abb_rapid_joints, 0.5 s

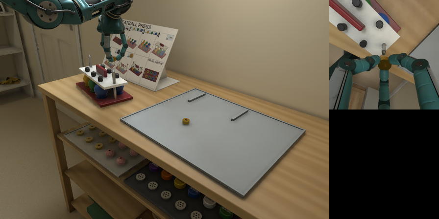R joints -52 45 62 42 -108 95, 344 452 194, 0 0 -100, 86 -50 0, 19, tips 0 -17 152, 16 9 152, -15 9 152. Torso joints 822. Base. Camera 688 -437 468, -13 87 -47, 99 17 3
MoveAbsJ [-51.9,45.4,61.7,42.3,-108.0,95.5], vmax, fine, tool0;
g_MoveTo 18.7;
Set_thumb [0.0,-16.9,151.6];
Set_index [16.0,9.3,151.8];
Set_middle [-15.2,8.8,151.5];
Set_torso [821.8];
Set_base [0.0,0.0,0.0];

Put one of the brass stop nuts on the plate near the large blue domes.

MoveAbsJ [-52.6,48.7,51.1,40.0,-111.5,78.9], vmax, fine, tool0;
g_MoveTo 3.2;
Set_thumb [0.0,-3.8,145.5];
Set_index [-2.1,-1.8,140.7];
Set_middle [1.9,-1.3,141.5];
Set_base [-0.1,0.0,0.0];
